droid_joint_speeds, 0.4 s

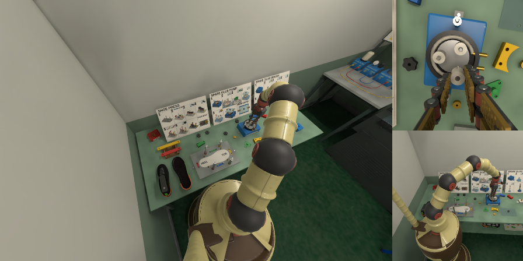R joints 34 41 27 65 0 46 -147, 616 -397 144, 0 -1 -100, -92 -40 0, 22. Torso joints 385. Base. Camera 49 174 1014, 54 -10 -83, -18 -98 0

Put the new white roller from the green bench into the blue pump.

[-0.01, 0.00, 0.00, 0.00, 0.00, -0.01, 0.01, 0.87, 0.000, 0.000, 0.000, 0.000]
